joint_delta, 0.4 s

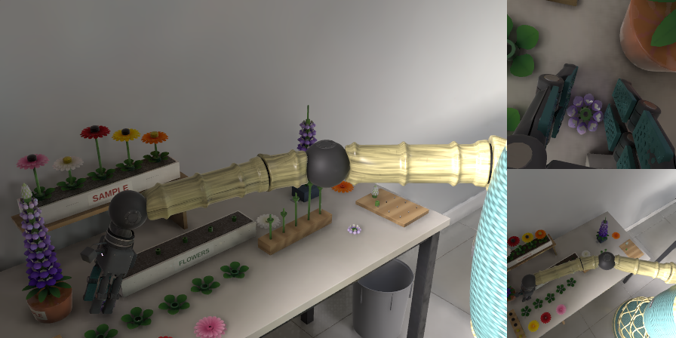R joints 87 -14 88 37 93 62 -8, 946 372 31, 22 36 -91, 85 -53 0, 41. Torso joints 494. Camera 155 1092 863, 42 -79 -45, -89 -46 -2

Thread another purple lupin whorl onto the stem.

R536533508558507524534499
